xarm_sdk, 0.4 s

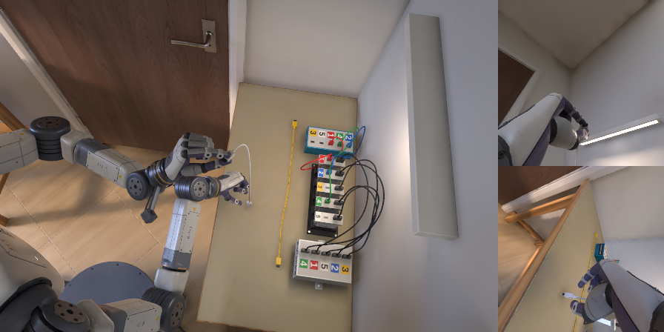R 593 -263 855, 5 -62 -78, 99 15 -6, 15, tips 15 25 124, 15 67 125, 6 43 74, -10 40 66, -22 39 59. L 517 -262 1279, 59 -80 8, -15 -21 -97, 0, tips 15 -38 124, 16 -56 126, 7 -45 63, -10 -43 56, -22 -41 51. Base. Camera 255 -473 2000, 35 20 -91, 58 -82 4
right.set_servo_cartesian([593.3, -262.9, 854.9, -175.7, 38.6, 101.6])
right.set_gripper_position(133)
right.move_thumb(14.8, 25.4, 124.4)
right.move_index(15.0, 67.5, 125.4)
right.move_middle(6.5, 43.4, 74.0)
right.move_ring(-9.8, 40.2, 66.1)
right.move_little(-21.6, 38.9, 59.3)
left.set_servo_cartesian([516.5, -261.7, 1278.9, -85.1, -14.1, -145.0])
left.set_gripper_position(0)
left.move_thumb(15.0, -37.6, 124.0)
left.move_index(16.0, -55.9, 125.5)
left.move_middle(6.5, -44.8, 62.5)
left.move_ring(-10.3, -43.2, 56.1)
left.move_little(-21.9, -41.5, 50.8)
base.move(0.0, 0.0, 0.0)

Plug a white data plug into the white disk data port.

right.set_servo_cartesian([593.6, -262.9, 856.7, -175.6, 38.6, 102.4])
right.set_gripper_position(121)
right.move_thumb(14.8, 27.9, 124.4)
right.move_index(14.9, 65.1, 125.4)
right.move_middle(6.4, 43.4, 74.0)
right.move_ring(-9.9, 40.2, 65.5)
right.move_little(-21.4, 38.8, 59.4)
left.set_servo_cartesian([516.5, -262.0, 1278.8, -85.1, -14.1, -145.0])
left.move_thumb(17.1, -53.3, 118.2)
left.move_index(19.0, -38.4, 118.5)
left.move_middle(6.5, -44.8, 62.3)
left.move_ring(-10.7, -42.7, 55.6)
left.move_little(-21.2, -40.7, 51.4)
base.move(0.0, -0.1, 0.0)
